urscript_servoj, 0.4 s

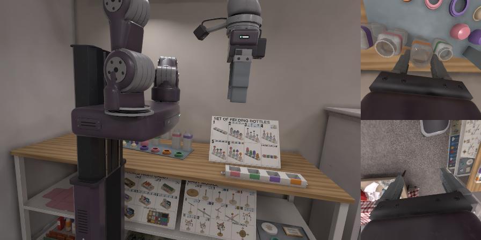R joints 12 -4 10 121 0 53 -12, 330 -246 440, 0 0 -100, 0 100 0, 94. L joints 103 64 6 74 0 36 -22, -53 673 156, -1 1 -100, -99 16 1, 54. Torso joints 861. Base. Camera 289 -684 455, -17 97 -17, 98 18 5
servoj([0.2173, -0.0752, 0.1793, 2.1052, -0.0008, 0.9329, -0.2167]) # right
rq_move(0) # right
servoj([1.7977, 1.1159, 0.0968, 1.2877, -0.0065, 0.6313, -0.3851]) # left
rq_move(110) # left
set_torso([0.861])
set_base([0.000, 0.000, 0.0000])

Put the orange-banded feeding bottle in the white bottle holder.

servoj([0.2166, -0.0744, 0.1791, 2.1042, -0.0001, 0.9338, -0.2165]) # right
servoj([1.7428, 0.8546, 0.0950, 1.4677, -0.0045, 0.7248, -0.3274]) # left
rq_move(136) # left
set_base([0.000, 0.000, 0.0001])
